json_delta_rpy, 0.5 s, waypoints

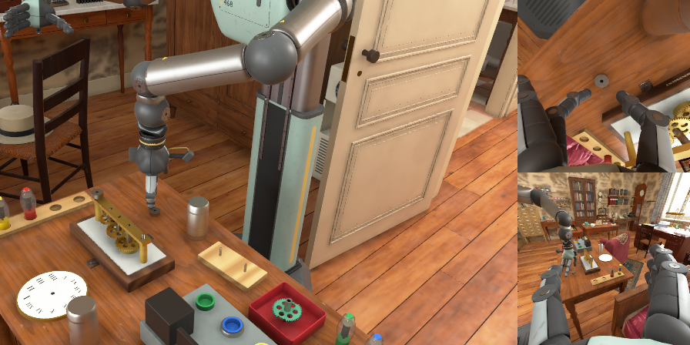R 536 -347 357, 41 91 -7, 91 -40 8, 126, tips 0 -75 145, 23 74 147, 0 74 147, -23 74 147. L 497 110 62, 0 -1 -100, 64 77 -1, 37, tips 0 28 145, 23 -102 130, 0 -26 147, -23 -103 129. Base. Camera 1090 978 791, -64 -57 -52, -71 70 10

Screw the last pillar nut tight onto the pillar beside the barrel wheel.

{"right": {"position": {"x": 0.2, "y": -0.3, "z": 0.2}}, "left": {"position": {"x": -6.1, "y": -0.6, "z": -44.5}, "rotation": {"roll": 0.0, "pitch": -0.1, "yaw": -0.5}, "thumb": {"thumb_x": 0.0, "thumb_y": -1.0, "thumb_z": 0.0}, "middle": {"middle_x": 0.0, "middle_y": 0.1, "middle_z": 0.1}, "ring": {"ring_x": 0.0, "ring_y": -0.2, "ring_z": -0.3}}, "base": {"forward": 0.1, "left": -0.1, "turn_left": 0.0}}
